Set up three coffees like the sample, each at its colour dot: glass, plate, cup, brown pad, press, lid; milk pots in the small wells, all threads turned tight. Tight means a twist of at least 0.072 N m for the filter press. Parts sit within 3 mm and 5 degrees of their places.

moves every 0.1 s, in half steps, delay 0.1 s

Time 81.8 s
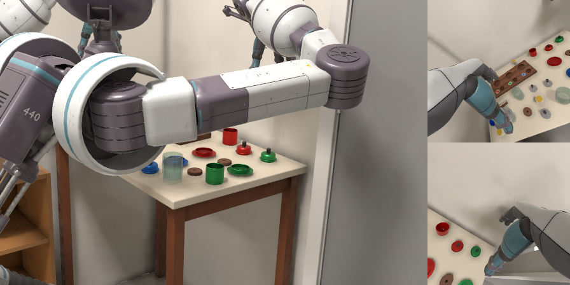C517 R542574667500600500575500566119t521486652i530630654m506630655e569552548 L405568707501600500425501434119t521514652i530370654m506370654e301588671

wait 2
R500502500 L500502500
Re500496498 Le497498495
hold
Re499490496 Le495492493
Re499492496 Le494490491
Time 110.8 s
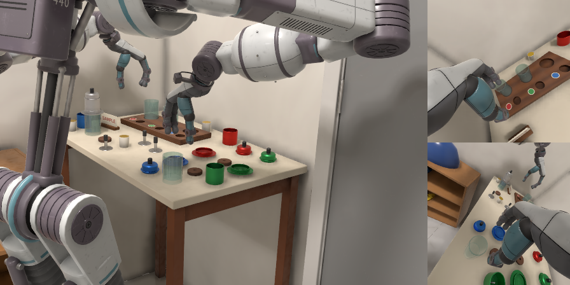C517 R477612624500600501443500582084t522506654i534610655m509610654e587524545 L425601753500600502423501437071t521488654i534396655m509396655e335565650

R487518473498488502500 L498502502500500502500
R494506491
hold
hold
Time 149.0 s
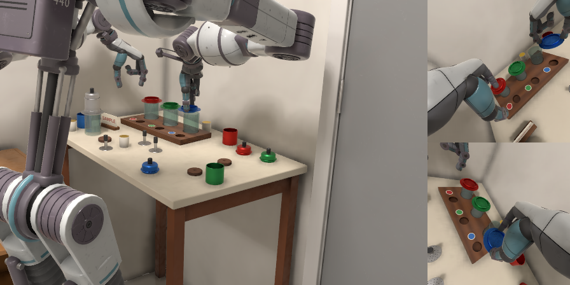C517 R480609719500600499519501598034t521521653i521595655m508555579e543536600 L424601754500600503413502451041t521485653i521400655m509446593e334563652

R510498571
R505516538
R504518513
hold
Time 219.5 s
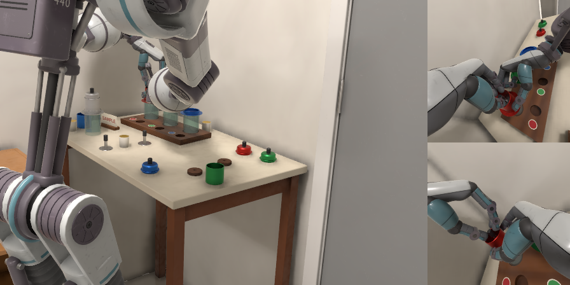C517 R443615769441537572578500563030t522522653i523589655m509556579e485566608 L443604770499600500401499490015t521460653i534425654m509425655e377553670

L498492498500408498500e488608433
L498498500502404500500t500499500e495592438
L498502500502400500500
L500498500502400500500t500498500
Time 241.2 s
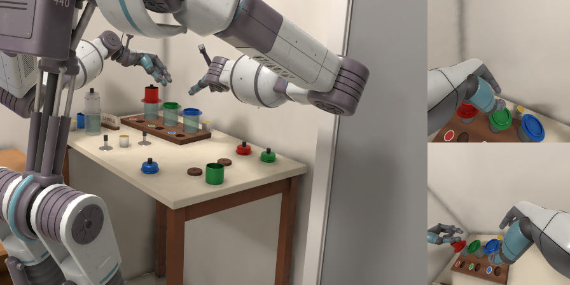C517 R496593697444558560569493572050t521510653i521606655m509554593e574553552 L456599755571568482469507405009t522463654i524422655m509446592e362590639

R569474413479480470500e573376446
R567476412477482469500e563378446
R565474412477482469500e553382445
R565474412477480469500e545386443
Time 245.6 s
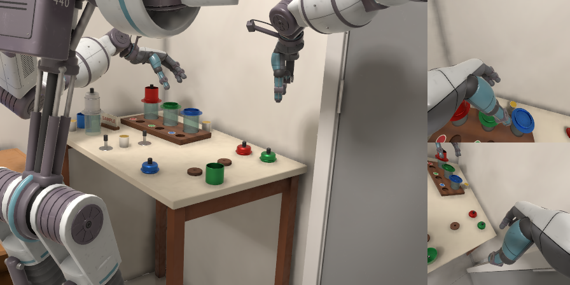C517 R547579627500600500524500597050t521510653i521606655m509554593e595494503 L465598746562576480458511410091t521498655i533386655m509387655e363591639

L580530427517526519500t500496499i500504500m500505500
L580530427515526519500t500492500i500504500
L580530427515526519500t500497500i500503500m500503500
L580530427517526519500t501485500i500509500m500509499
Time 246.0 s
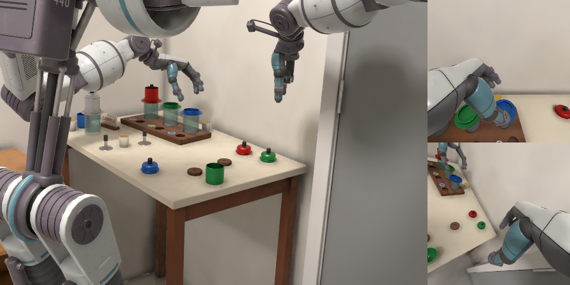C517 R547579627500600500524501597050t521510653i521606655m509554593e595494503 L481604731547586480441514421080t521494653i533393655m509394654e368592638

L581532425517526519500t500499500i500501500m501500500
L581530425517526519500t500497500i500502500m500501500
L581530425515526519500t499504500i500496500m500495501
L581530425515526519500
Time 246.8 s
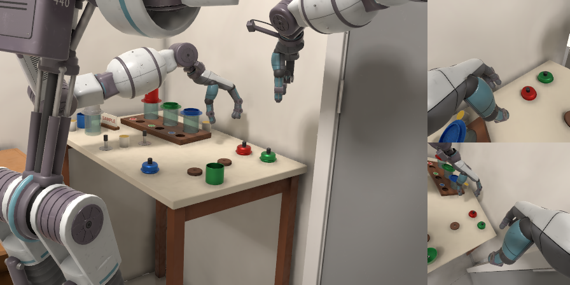C517 R547579627500600500524501597050t521510653i521606655m509554593e595494503 L513618702515598490414508450073t521489654i533395655m509395655e386593640

L571528434515524519500
L556522447512518514500
L537516464507510507500
L517506485504504503500
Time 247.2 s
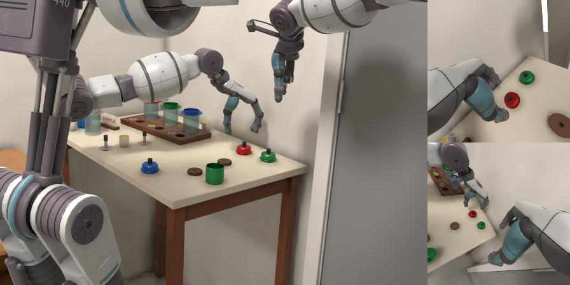C517 R547579627500600500524500597050t521510653i521606655m509554593e595494503 L527624689501600499406501465074t521489654i533395655m509395655e398592640

hold
hold
hold
hold
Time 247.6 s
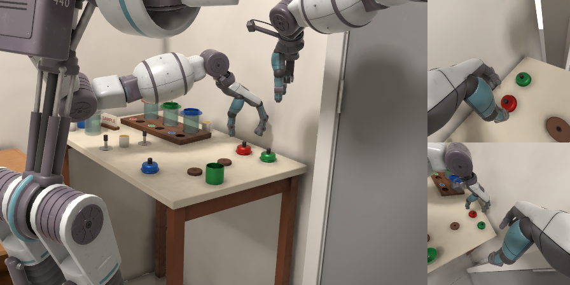C517 R547579627500600500524500597050t521510653i521606655m509554593e595494503 L529624687500600500406500467074t521489654i533395655m509395655e400591640

L500514500t500497500i500503500m500504500
L500528498t500496500i500505500m500505500
L500542498498502500500m500505500
L500544500t500497500i500505500m500505500
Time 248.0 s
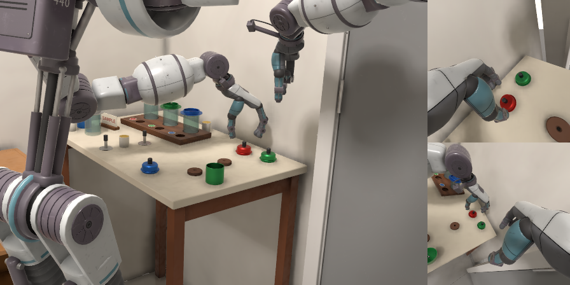C517 R547579627499600500524500597050t521510653i521606655m509554593e595494503 L529627687500600500406500467069t521487654i533397655m509398655e400592639

L500540502500500500500t500497500i500505500m500505500
L500536500t500497500i500505500m500505500
L500524500t500496500i500505500m500505500
L500516498t500496500i500505500m500505500
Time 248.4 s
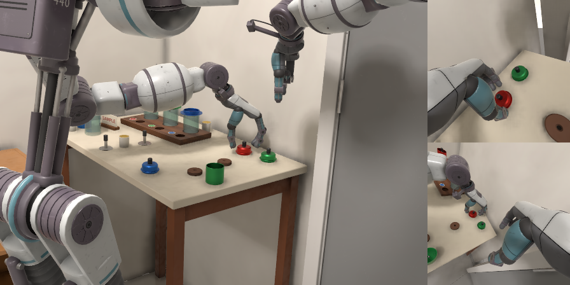C517 R547579627500600500524500597050t521510653i521606655m509554593e595494503 L529635687500600500405500467059t521483654i533403655m509404655e400594637

Lt500496500i500505500m500505500
L500504500t500495500i500505500m500505500
Lt500495500i500505500m500505500
Lt500495500i500505500m500505500
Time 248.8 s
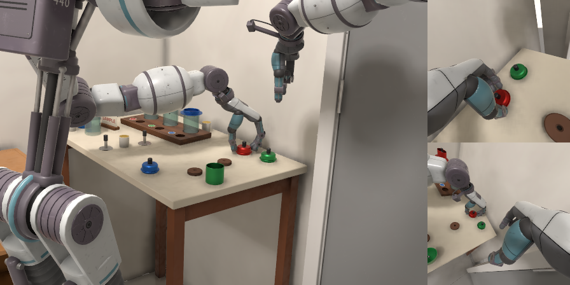C517 R547579627500600500524500597050t521510653i521606655m509554593e595494503 L529637687500600500405500467047t521478654i533410655m509411655e400594636

Lt500495500i500505500m500505500
Lt500499500i500502500m500501500
Lt500494499m500502499
Lt501489498i500503499m500504498
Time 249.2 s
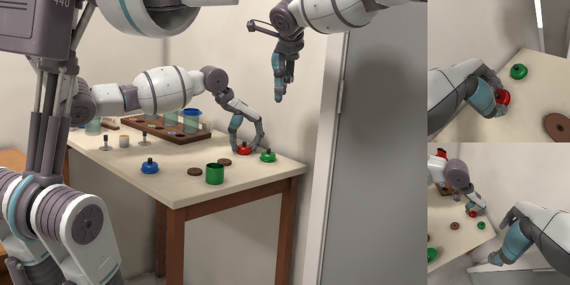C517 R547579627499600500524500597050t521510653i521606655m509554593e595494503 L529637687500600500405500467043t521477654i533414655m509414655e400594636

Lt501486497i500505498m500506498
hold
Lt501487498i499507499m500508498
hold
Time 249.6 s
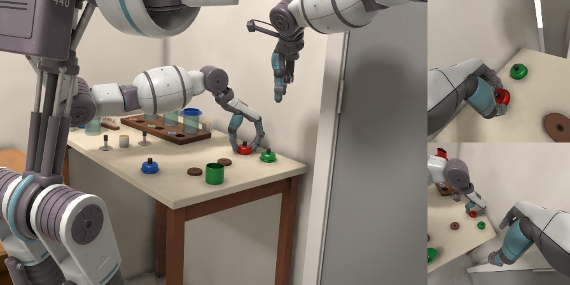C517 R547579627499600500524500597050t521510653i521606655m509554593e595494503 L529637687500600500406500467041t521474653i534413654m509413655e400594636

hold
L500486500
L498468502
L490438510
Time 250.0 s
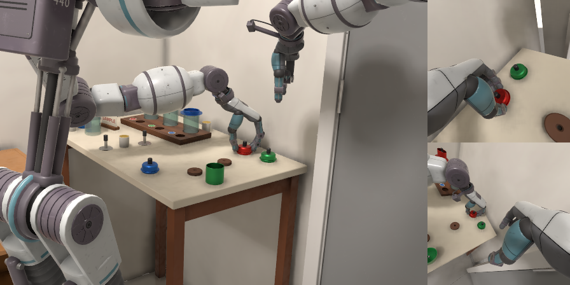C517 R547579627499600500524500597050t521510653i521606655m509554593e595494503 L529637687500600500405500467040t521474653i534414655m509414655e400594636

L478420522500498500500
L460416542
L446428553498496500500
L431446565498496500500
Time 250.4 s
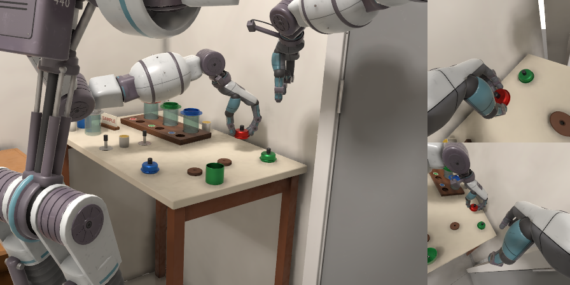C517 R547579627499600500524500597050t521510653i521606655m509554593e595494503 L523621692500600500406500466040t521474653i534414655m509414655e395589643

L426458572500496500500
L423468576500496502500
L423472576500496502500
L423472576500496500500
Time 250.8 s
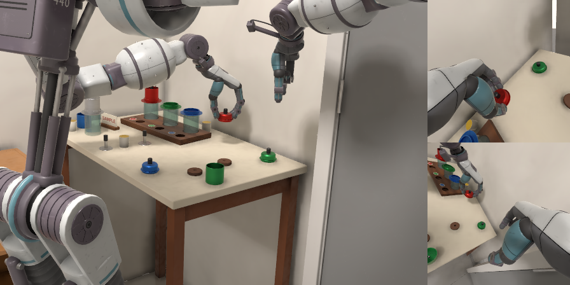C517 R547579627499600500524500597050t521510653i521606655m509554593e595494503 L510613705500600500407500464040t521474653i534414655m509414655e387586647

L423472576500494500500
L423472576
L423472576500496502500
L423472576500496500500
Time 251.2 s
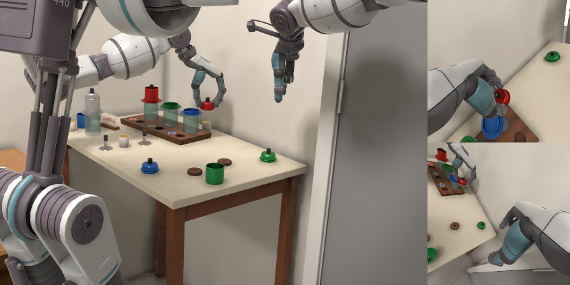C517 R547579627499600500524500597050t521510653i521606655m509554593e595494503 L495607720500600500408500461040t521474653i534414655m509414655e378581651

L423472576500494500500
L423474576
L423472576500496502500
L423472578500496500500
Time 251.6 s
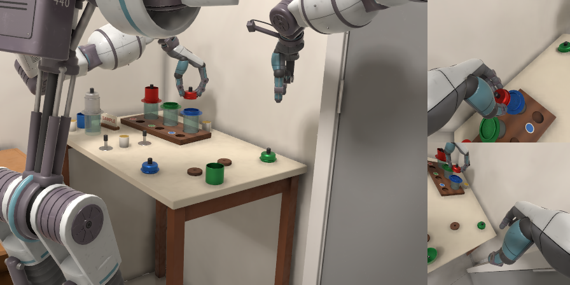C517 R547579627499600500524500597050t521510653i521606655m509554593e595494503 L479602735500600500409500458040t521474653i534414655m509414655e371575655

L423472576500494500500
L421472575
L424470574502496500500
L423472576502494500500
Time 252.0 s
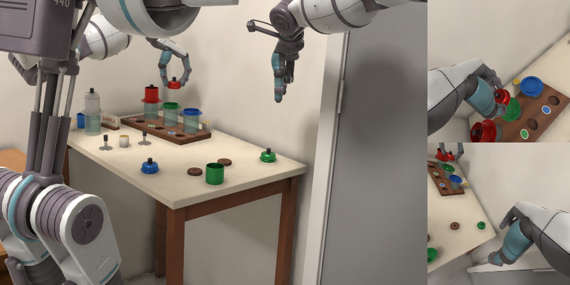C517 R547579627499600500524500597050t521510653i521606655m509554593e595494503 L463596750500600499411500455040t521474653i534414655m509414655e366569659

L423478576
L426492572500496502500
L434512563500496502500
L458528541
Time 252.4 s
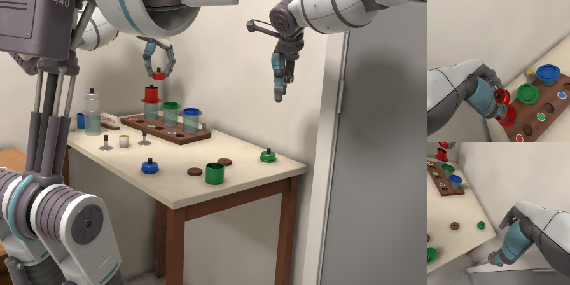C517 R547579627500600500524500597050t521510653i521606655m509554593e595494503 L447592765500600499412500453040t521474653i534414655m509414655e363562663

L482530519502498500500
L497520504
hold
Lt503487498
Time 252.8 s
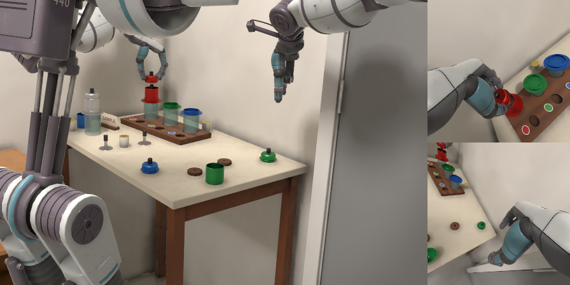C517 R547579627499600500524500597050t521510653i521606655m509554593e595494503 L442597770500600500413500451040t521474653i534414655m509414655e364561664

hold
hold
hold
L502508500495500495500
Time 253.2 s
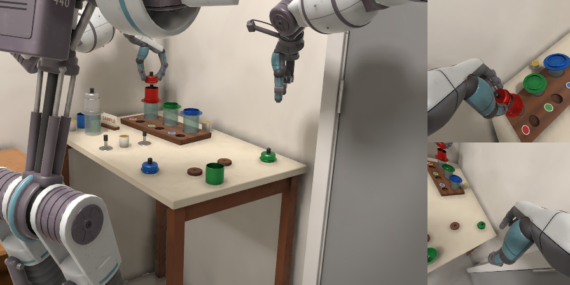C517 R547579627499600500524500597050t521510653i521606655m509554593e595494503 L442597770500600500413500451040t523475653i534414655m509414655e364561664

L502516498487500492500
L500522502484500489500
L499520506486500489500t500487498
L499516506491500492500
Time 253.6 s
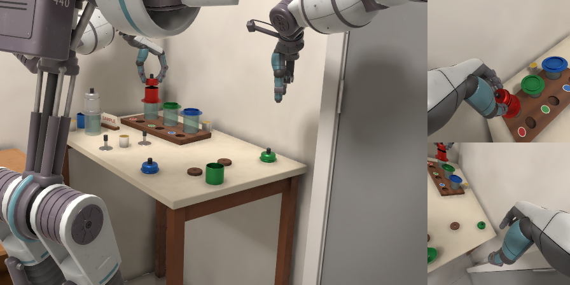C517 R547579627500600500524500597050t521510653i521606655m509554593e595494503 L442600770505600493413501451040t523475653i534414655m509414655e366561664

L500512502
L498506502
L495502503502500502500
L497504504507500505500
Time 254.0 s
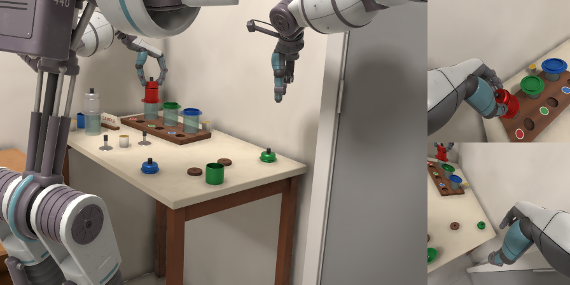C517 R547579627500600500524500597050t521510653i521606655m509554593e595494503 L442602770508599489413502451040t522475653i534414655m509414655e368561665

L500504500513500508500
L503506494515500509500
L505504493513500506500
L503506492509500504500
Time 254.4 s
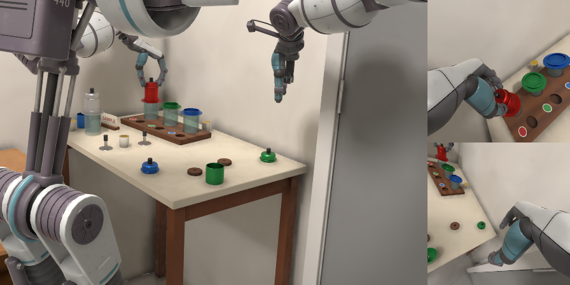C517 R547579627499600500524501597050t521510653i521606655m509554593e595494503 L442603771504600496413501451040t522475653i534414655m509414655e366563663

L503506496506500503500
L500504500
L500504502
L498504502500500500500
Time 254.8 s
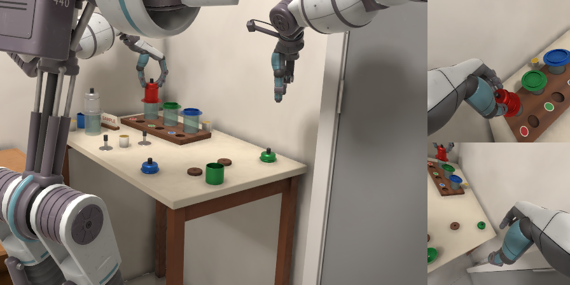C517 R547579627499600500524500597050t521510653i521606655m509554593e595494503 L442604770501600501413501451040t522475653i533414655m509415655e364564662

hold
L498504502
hold
L500504502
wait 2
L500504502500498500500t500493499i500503499m500503499
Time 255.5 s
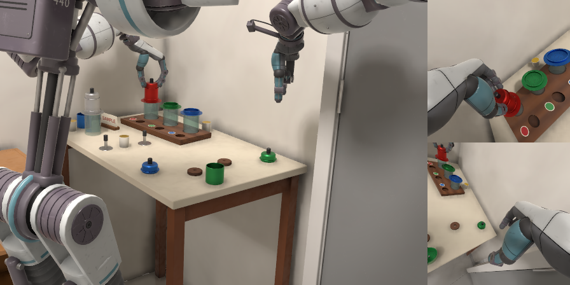C517 R547579627499600500524500597050t521510653i521606655m509554593e595494503 L442604770501600501413502451040t522475653i533414655m509415654e364564662

Lt500499500i500501500m500501500
Lt500501500i500499500m500499500
L500502500
Lt500501500i500499500m500498500
Li500498500m500498500
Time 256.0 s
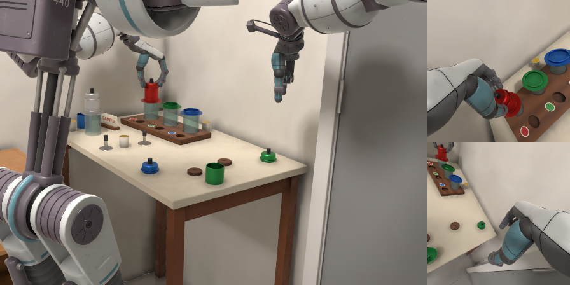C517 R547579627499600500524500597050t521510653i521606655m509554593e595494503 L442604771501600501413502451043t522477654i534413655m509414654e364564662

L498500500t500505500i500494500m500494500
L500496500t500507500i500491500m500490500
L500482498t500509500i500489500m500488500
L504470491t500509500i500489500m500488500
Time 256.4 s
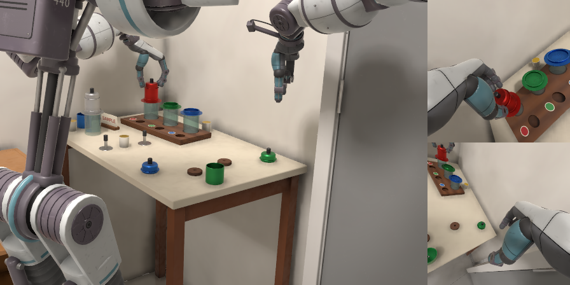C517 R547579627500600500524500597050t521510653i521606655m509554593e595494503 L442604771501600501413502451056t522482654i534406655m509406654e364564662

L515466460500510500500t500510500i500489500m500489500
L529472428500518500500m500492500e470508486
L537490405500524500500t500503500e467520480
L541504396498528500500
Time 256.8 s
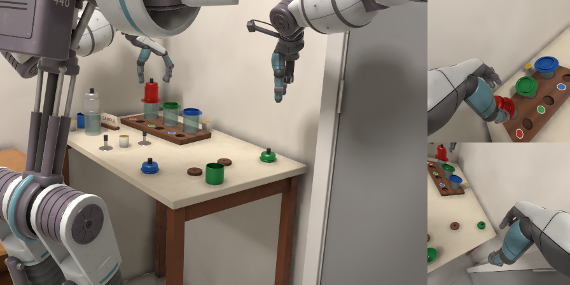C517 R547579627499600500524500597050t521510653i521606655m509554593e595494503 L446597761501600502410502457079t522492654i534394655m509393654e360565661

L542520392498530500500
L544520394498530500500
L544518394498530500500
L544520392496528499500
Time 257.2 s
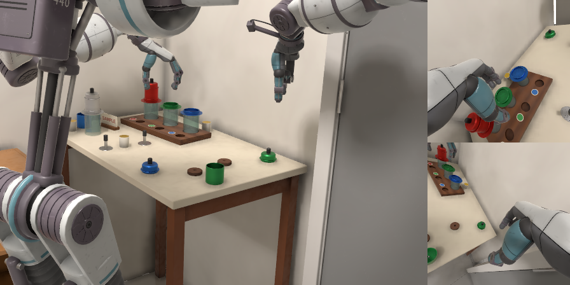C517 R547579627499600500524500597050t521510653i521606655m509554593e595494503 L454600740501600502403502476079t522492654i534393655m509392654e355570655

L544520390496528499500
L544520390498530500500
L544518392498530500500
L544518394498530500500
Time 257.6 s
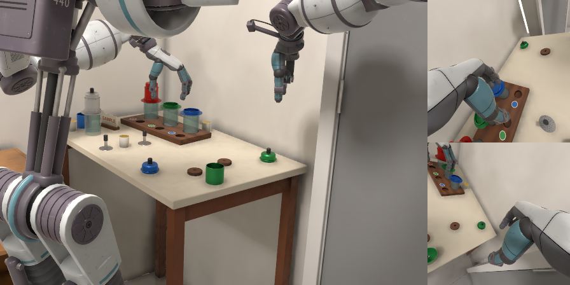C517 R547579627499600500524500597050t521510653i521606655m509554593e595494503 L463604719501600502400501496079t522492654i534393655m509392654e353576651

L544518394498530502500
L544520392498528502500
L544520392498528500500
L544520392498528500500
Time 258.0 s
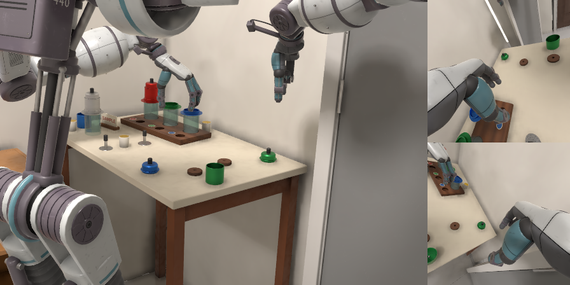C517 R547579627499600500524500597050t521510653i521606655m509554593e595493503 L473608695501600501402501518079t522492654i534393655m509392654e355581646

L542518394498530500500
L542518394498530500500
L544518394498528500500
L544520394498528500500
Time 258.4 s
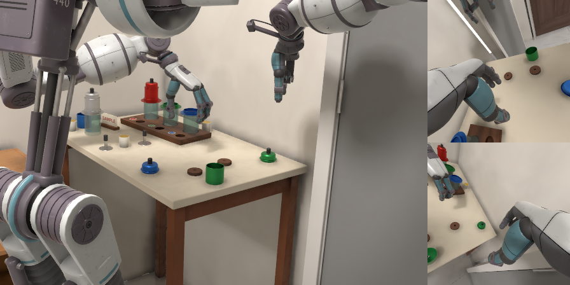C517 R547579627500600500524500597050t521510653i521606655m509554593e595493503 L481612676501600501407501536079t522492654i534393655m509392654e358585644

L544518394498528500500
L542518394498528500500
L544518394498528500500
L542518394500528500500
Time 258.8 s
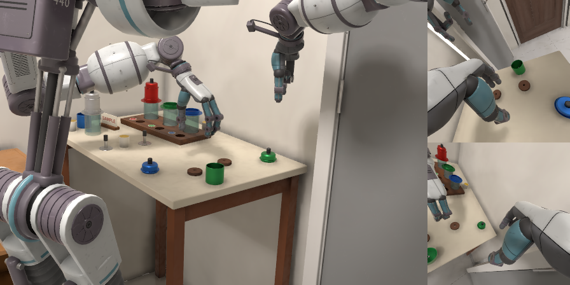C517 R547579627500600500524500597050t521510653i521606655m509554593e595493503 L491616652501600500417501555079t522492654i534393655m509392654e367590641

L544518394500530500500
L541518396500528502500
L541516398498528500500
L537514405498526500500
